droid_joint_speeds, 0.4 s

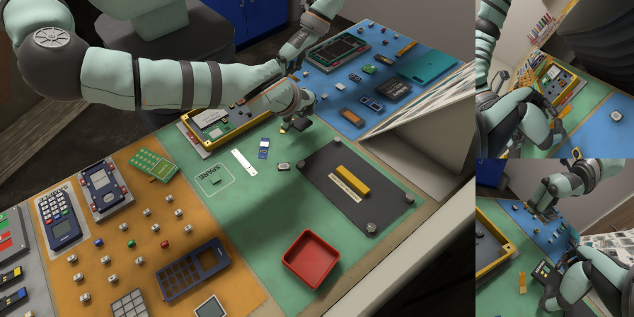R joints 83 27 -87 79 117 -40 -26, 467 91 34, -1 9 -100, -2 100 9, 20, tips 14 16 91, 14 61 92, 5 37 53. L joints 70 75 -85 125 107 -40 -26, 356 155 58, 0 0 -100, 0 100 0, 1, tips 15 -28 91, 16 -46 92, 5 -36 58. Torso joints 240. Base. Camera 771 -242 500, -53 28 -80, 57 82 -9

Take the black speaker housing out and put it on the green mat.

[-0.15, -0.30, 0.12, -0.48, 0.10, -0.13, -0.28, 0.94, 0.000, 0.000, 0.000, 0.000, 0.000, 0.000, 0.000, 0.000, 0.000, 0.00, 0.00, 0.00, 0.00, 0.00, 0.00, 0.01, 1.00, 0.000, 0.000, 0.000, 0.000, 0.000, 0.000, 0.000, 0.000, 0.000, 0.000, 0.000, 0.000, 0.000]
